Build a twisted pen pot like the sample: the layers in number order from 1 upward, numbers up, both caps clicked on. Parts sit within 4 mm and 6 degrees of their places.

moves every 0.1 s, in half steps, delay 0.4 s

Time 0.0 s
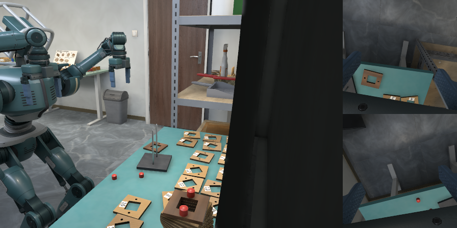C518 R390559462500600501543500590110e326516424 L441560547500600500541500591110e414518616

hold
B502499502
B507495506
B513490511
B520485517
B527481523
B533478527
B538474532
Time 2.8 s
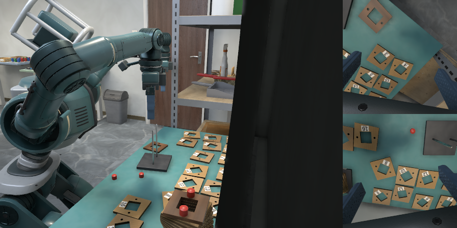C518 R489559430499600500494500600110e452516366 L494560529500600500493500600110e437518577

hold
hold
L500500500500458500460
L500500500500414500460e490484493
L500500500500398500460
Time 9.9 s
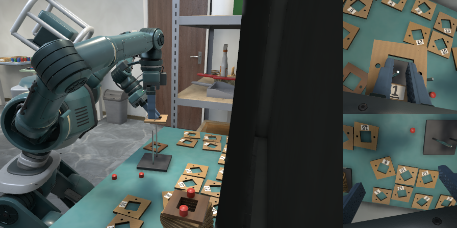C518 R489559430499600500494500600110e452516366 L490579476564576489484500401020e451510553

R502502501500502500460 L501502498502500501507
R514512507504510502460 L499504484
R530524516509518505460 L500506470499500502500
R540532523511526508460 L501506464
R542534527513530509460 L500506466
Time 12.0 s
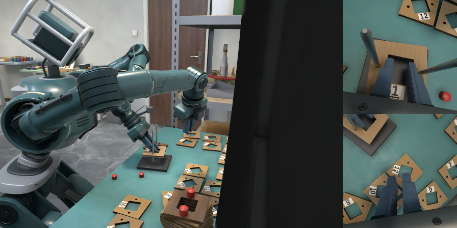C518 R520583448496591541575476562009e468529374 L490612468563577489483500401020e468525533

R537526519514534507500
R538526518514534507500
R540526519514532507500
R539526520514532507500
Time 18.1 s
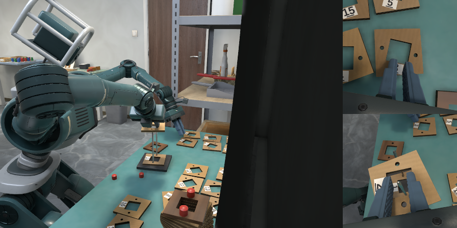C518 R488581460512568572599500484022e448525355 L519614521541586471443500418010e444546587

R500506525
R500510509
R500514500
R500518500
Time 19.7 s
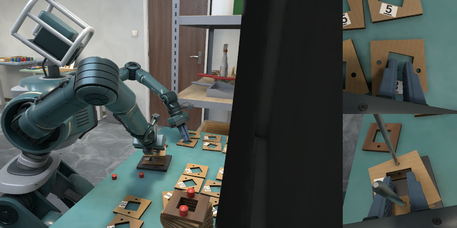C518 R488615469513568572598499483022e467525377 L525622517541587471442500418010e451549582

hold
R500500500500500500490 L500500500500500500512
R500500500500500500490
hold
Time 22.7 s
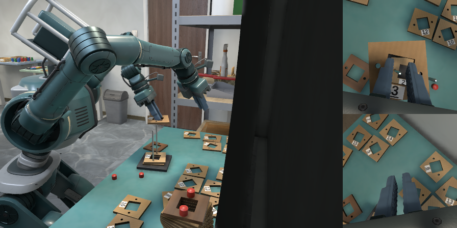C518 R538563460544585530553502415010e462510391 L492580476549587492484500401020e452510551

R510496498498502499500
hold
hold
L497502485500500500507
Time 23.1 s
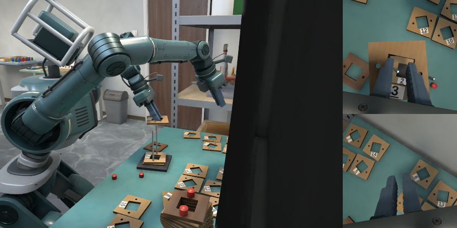C518 R551560458545587521540501408010e467513400 L492580476549587492484500401020e452510551

L492504471
L490506463501500498500
L491508466
L495508479
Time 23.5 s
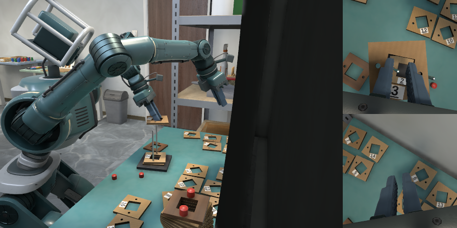C518 R551560459546587520540500408010e467513401 L491580475549587492484500401020e452510550

L498510495
L500514500e501498494
L500518500
R500500500 L498530499
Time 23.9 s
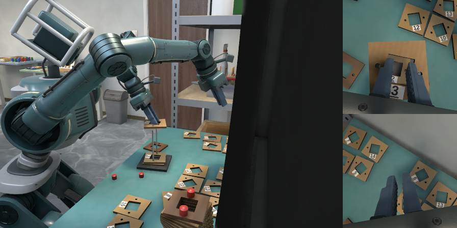C518 R551560458546587520540500408010e467513401 L490582469550586493484501401020e454509544

L500546500
L500562500
L498572499
L497578501e527526474
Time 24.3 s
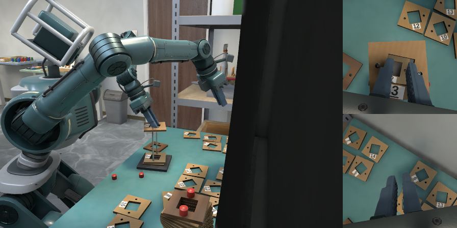C518 R551560458546587520540500408010e467513401 L490585468550586492484501401020e455509542

L500576500e527528474
L500576500e530536473
L498572499e528538476
L498546499
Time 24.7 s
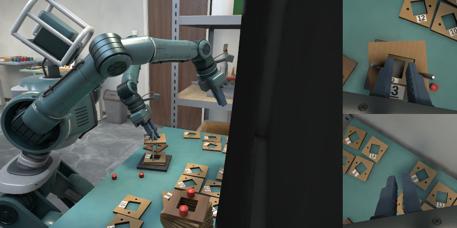C518 R551560459546587520540500408010e467513401 L490601468550586492484501401020e461515537

L500518500
L500504500
hold
hold
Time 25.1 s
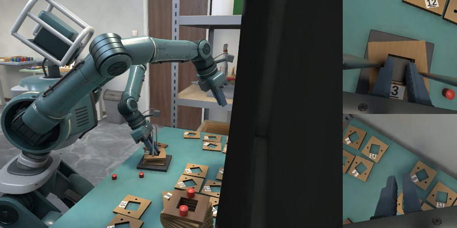C518 R551560459546587520540500408010e467513401 L490615468550586492484501401020e466521533

L500500500500500500490
hold
hold
hold
hold
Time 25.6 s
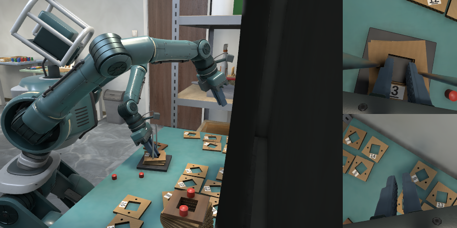C518 R551560459546587520540500408010e467513401 L490616468550586492484500401020e467523532

hold
L500464500
L500426500
L502402501e459448531
L502394501e456448533
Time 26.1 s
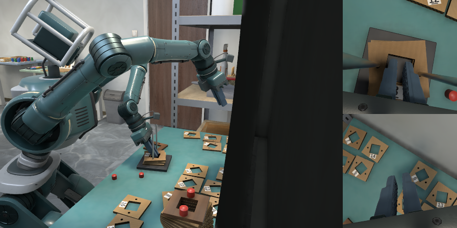C518 R551560459546587520540500408010e467513401 L490616468550586492484500401010e467523532

L502388501e456456533
L503392506e459466535
L517400524500502500500
L531414548500504500500
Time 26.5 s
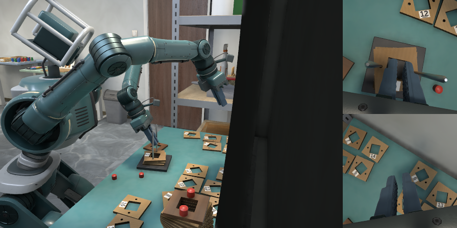C518 R551560459546587520540500408010e467513401 L490596468550586492484500401010e459513538

L543442570500506500500
L550466585500506500500
L554502591500508500500
L555528589500508500500
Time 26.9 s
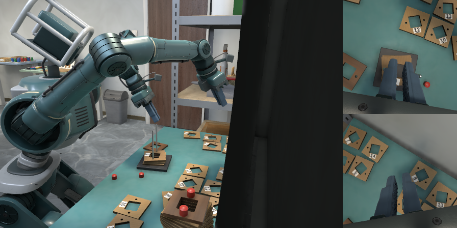C518 R551560458546587520540500408010e467513401 L493575474550586491482500402010e451508550

L550548585500508500500e489550564
L548560581501508498500e489548555
L545566578501510498500e490552549
L545566578500510500500e490554545
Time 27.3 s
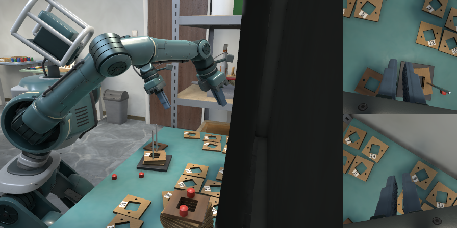C518 R551560459546587520540500408010e467513401 L502572490549587489477500403010e448514564

L544566575500508500500
L544566575500508500500
L544568575500508500500
L543568577500508500500
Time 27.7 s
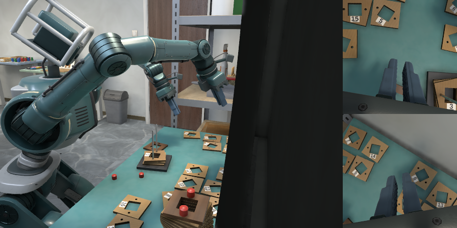C518 R551560459546587520540500408010e467513401 L513585508548586485471500404010e445526576

L545568578500508500500
L543564574501506498500
L534552561501504498500e504526505
L525538542
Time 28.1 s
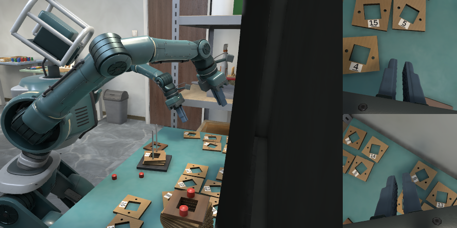C518 R551560459546587520540500408010e467513401 L523600524547587482465500406010e443537584

L515520524
hold
hold
hold
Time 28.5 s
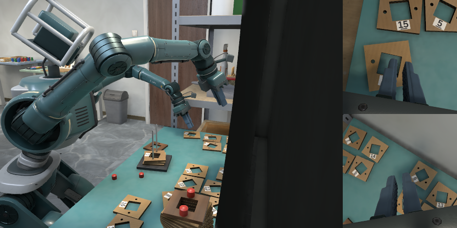C518 R551560459546587520540500408010e467512401 L532613540546587480461500408010e443546587

L503518499
L504536497
L503540499
L503532499
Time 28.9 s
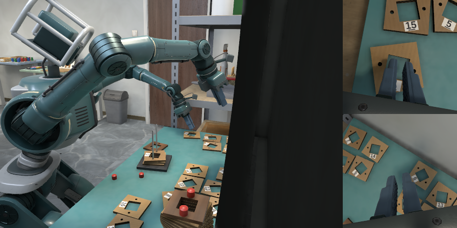C518 R551560459546587520540500408010e467513401 L532614541546586480461500408010e444547587

L501520498
L501510498500500500512
hold
hold
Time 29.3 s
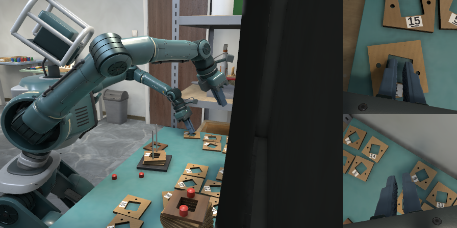C518 R551560459546587520540500408010e467513401 L533621541546587480461500408010e445549587

hold
L500496500500500500507
L500488500
L498478499
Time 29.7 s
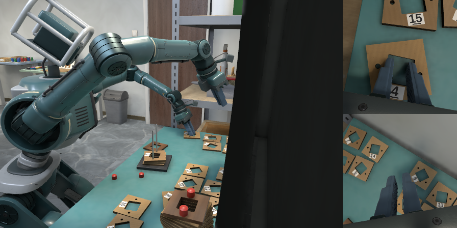C518 R551560459546587520540500408010e467513401 L533623541546587480461500408020e446550586

L491458486
L483442473500498500500
L472430454500494500500e491458495
L463428440500492500500
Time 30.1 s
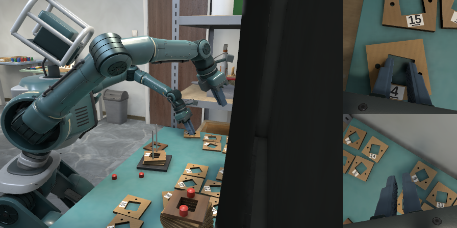C518 R551560459546587520540500408010e467513401 L533620541546586480461500408020e445549587

L458430433500492500500
L456432432500492500500
L455434431499492502500
L456432429499492502500e506450471
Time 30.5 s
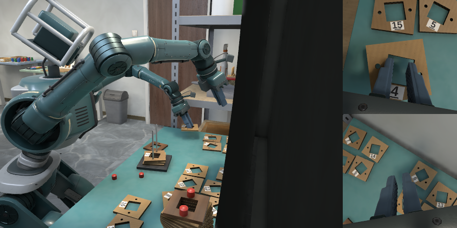C518 R551560459546587520540500408010e467513401 L527606531547586482464500407020e443542586

L456432429502490501500
L456432429500490500500
L454438429499492502500
L453444426499492502500
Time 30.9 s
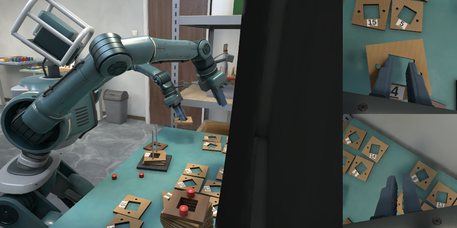C518 R551560459546587520540500408010e467513401 L518594519548586485469500405020e443535583

L449458420500492500500e510446442
L445474415500492500500
L443496414500492500500
L447516416500494500503
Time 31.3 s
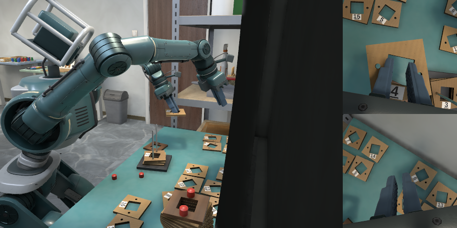C518 R551560459546587520540500408010e467513401 L507578501548587488477500403020e446521573

L458526433499496502500
L469526455
L485514476
L495504493
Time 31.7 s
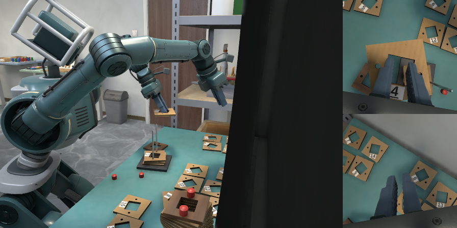C518 R551560459546587520540500408010e467513401 L495576482550586492483501402020e450512558

L500500500
hold
hold
hold
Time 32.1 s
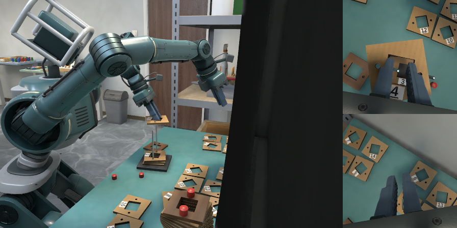C518 R551560459546587520540500408010e467513401 L491580476549587492484500401020e452511551

L498502486500500500507
L495506470e504488466
L492508464501498498500e506488458
L493506467e508494463
L495508479e508500477
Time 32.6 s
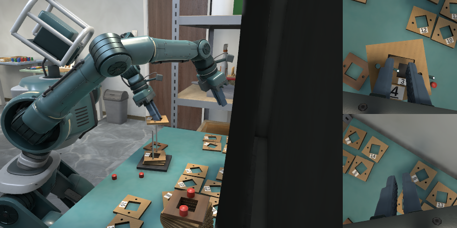C518 R551560459546587520540500408010e467513401 L491580475549587492484500401020e452511550

L499510493e505502491
L500514500e505504498
L500518500e506504497
L498530499e510508494
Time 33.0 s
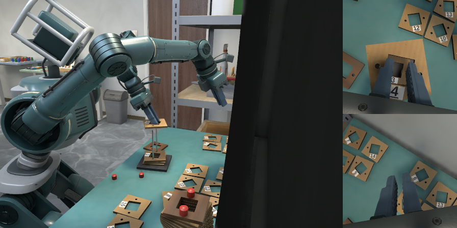C518 R551560458546587520540500408010e467513401 L490582468550586493485500401020e454509543

L500548500e515514488
L500574500e526522480
L498596499e537534472
L500606500e542544468
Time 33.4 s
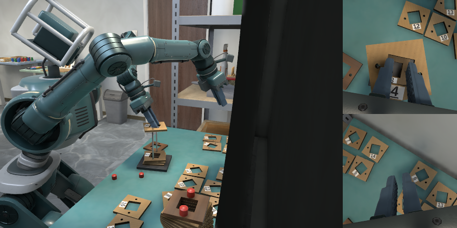C518 R551560459546587520540500408010e467513401 L490585468550586493484500401020e455510542

L500602500e540548467
L497564501e525532479
L497524501e508512493
L500502500
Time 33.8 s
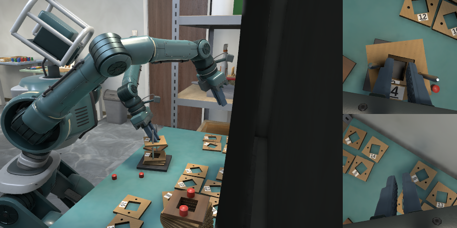C518 R551560459546587520540500408010e467513401 L490605468550586493485501401020e463517536

hold
L500500500499500502490
L500500500
L500500500500500500500
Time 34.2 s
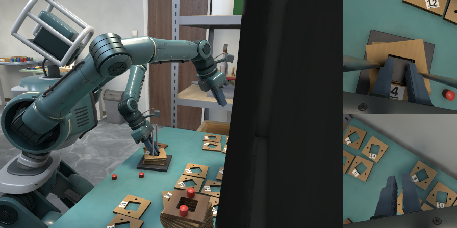C518 R551560459546587520540500408010e467513401 L490614468550586493485500401020e466522533

hold
hold
hold
L500464500
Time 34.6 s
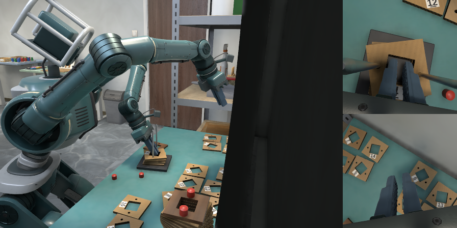C518 R551560459546587520540500408010e467513401 L490614468549587492484500401010e466522533

L500426500
L502402501e459450531
L502394501e457450531
L504390502e457460534
L513394509e462472539
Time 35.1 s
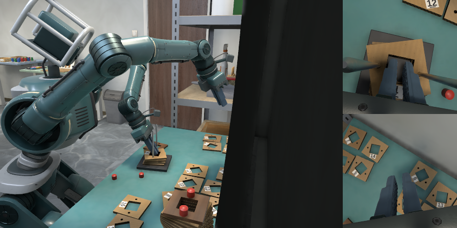C518 R551560459546587520540500408010e467513401 L490611468549587492485500401010e465520534

L541420530499506497500
L571450550498512495500
L587480563498514495500
L591496568498516495500
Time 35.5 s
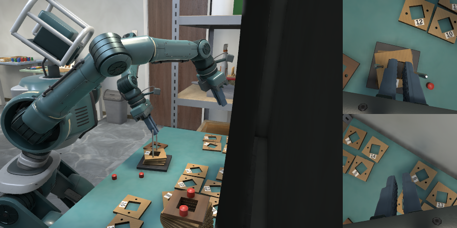C518 R551560458546587520540500408010e467513401 L490586469549587492484500401010e454509543

L591502568498518495500
L589504567497518492500e499542554
L587514566497518492500e501544546
L585526562497518492500e505550539
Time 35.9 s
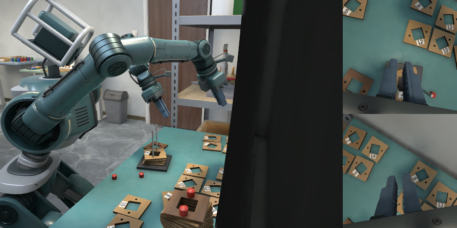C518 R551560459546587520540500408010e467513401 L505576480551585487476499403010e453516558

L578546559497518492500e510558532
L572562553497520492500e513560527
L560576545497520494500
L550588538498518495500
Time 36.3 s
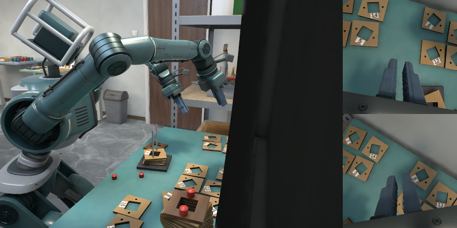C518 R551560459546587520540500408010e467513401 L524578494553582478463499407010e453526569

L544596532499516493500
L539596529499514493500
L530580525498510495500
L523558516
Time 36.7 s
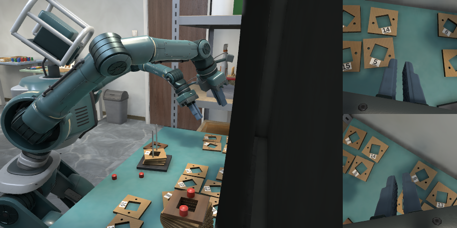C518 R551560459546587520540500408010e467512401 L539593505552579468450499414010e456540574

L511530508498502499500
hold
hold
hold
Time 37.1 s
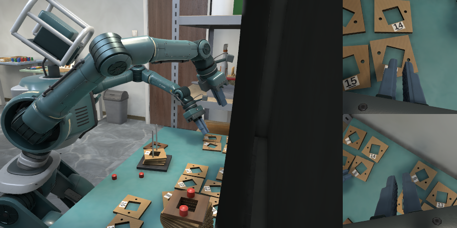C518 R551560459546587520540500408010e467512401 L546610511552577463442500418010e459550574

L507508495
L514516490
L520522483
L522524480
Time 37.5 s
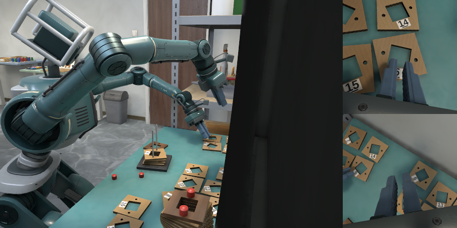C518 R551560459546587520540500408010e467512401 L548614512552576462442500419010e459553574

L520530483
L514530490
L507520495
L503508499501500498512
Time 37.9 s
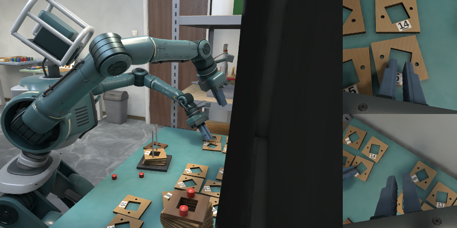C518 R551560459546587520540500408010e467512401 L551617509552576462442500419010e463556570

hold
hold
hold
L500498500500500500507
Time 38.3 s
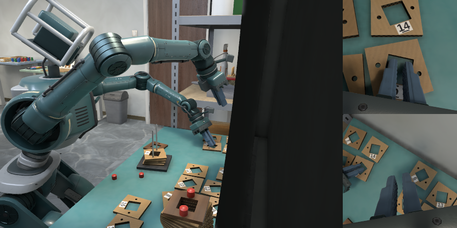C518 R551560459546587520540500408010e467512401 L554622507552576462442500419010e465559567

L500490500
L498478499e500484500
L488458494500498500500e493462505
L475442487500494500500e489450508
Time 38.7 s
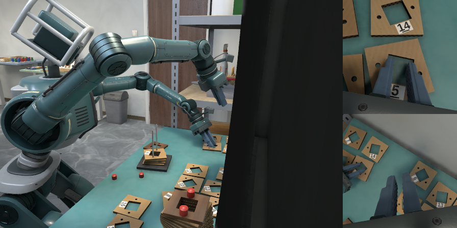C518 R551560459546587520540500408010e467512401 L554622507553576462442500419020e465559567

L458432481502490501500
L444428473501486503500
L435430468499484502500
L433432468500484500500
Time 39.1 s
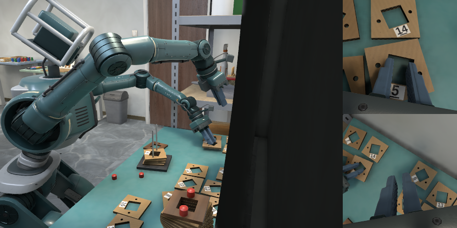C518 R551560459546587520540500408010e467513401 L553618507553576463442500419020e464555568

L433434468500484500500
L432432467500482500500
L432432467499482502500
L432432467499482502500e479444484
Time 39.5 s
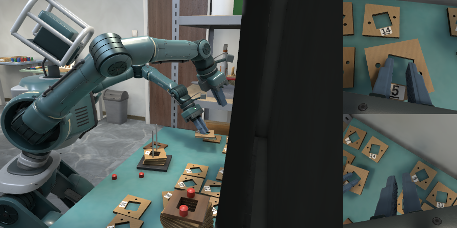C518 R551560458546587520540500408010e467513401 L541602501556577468450500413020e460541570

L432438467499482502500e480444478
L426444464500482500500e482446475
L421458461500484500500e485452472
L417474461499486502500e487454464
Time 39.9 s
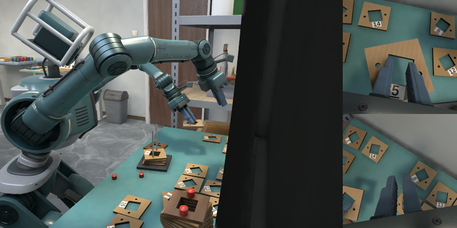C518 R551560459546587520540500408010e467513401 L525586493560577476463500407020e454527569

L413496459499486502500
L417516459500486500503
L433526468
L457524478499496502500
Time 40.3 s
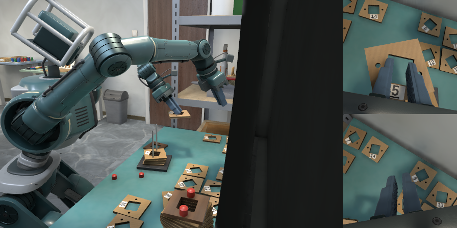C518 R551560459546587520540500408010e467513401 L508575485563576484475500403020e450516563

L477516488499498502500
L493506496
hold
hold
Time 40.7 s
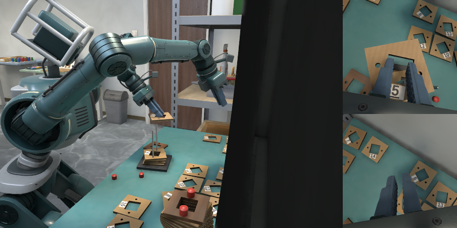C518 R551560458546587520540500408010e467513401 L493578478564576489483500401020e451511555

R504520497500512500500e504506500 L499502484500500500507
R508540493500524500500e509512500 L496504469
R509552491500530500500e514518503 L496506460
R508552493500534500500e517522507 L497506462
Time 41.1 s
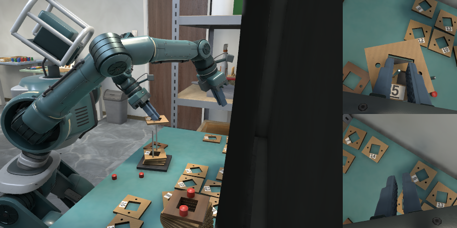C518 R551560459546587520540500408010e467513401 L490580477564576490484500401020e452511553

R505552494500538500500e517522511 L497508476
R506550492501538498500e517520515 L499512493
R506548492501538498500e516522517 L500514500
R506548492500538500500e518526521 L500518500
